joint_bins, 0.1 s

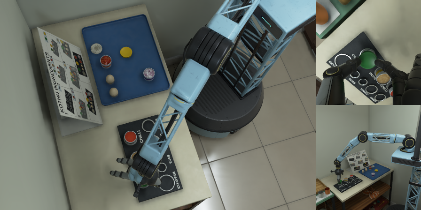R joints -21 80 0 60 -2 38 81, 839 301 86, 3 0 -100, 52 -85 2, 36, tips 0 -32 176, 30 125 157, 0 28 176, -30 123 159. Torso joints 826. Camera 1029 518 1702, -25 -26 -93, -81 59 6

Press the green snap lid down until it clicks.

128 127 128 129 128 128 128 39 128 127 129 128 128 128 128 130 129 128 129 127 128
